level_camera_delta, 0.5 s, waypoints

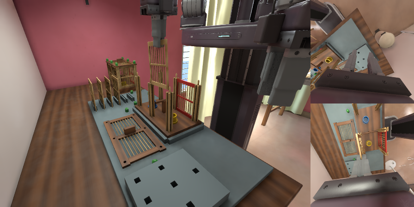R 10 19 476, -2 100 4, 86 0 51, 3. L 198 92 224, 0 100 0, -25 0 -97, 34. Base. Camera 1137, -1 43 90, 100 3 0

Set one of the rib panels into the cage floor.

R505591489508500504497 L500500500 B500500500
